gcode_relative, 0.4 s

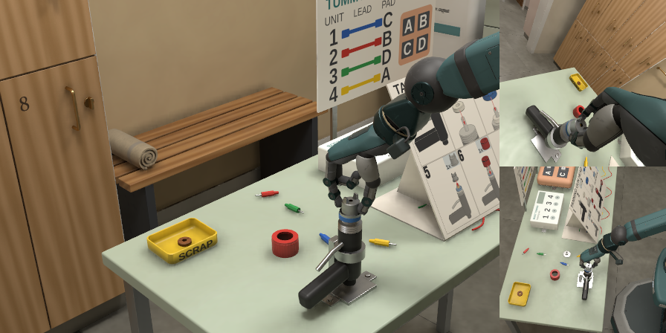R 471 164 163, 0 0 -100, 94 34 0, 13, tips 15 27 124, 15 67 125, 6 43 74. Camera -244 815 704, 75 -49 -44, -57 -82 -5

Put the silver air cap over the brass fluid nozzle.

G91 G1 X0.0 Y0.0 Z0.0 A0.0 B0.0 C0.0 S0.0
M100 (thumb) 0.1 5.0 -0.7
M100 (index) 0.9 -5.0 -0.6
M100 (middle) 0.0 -0.1 -2.9
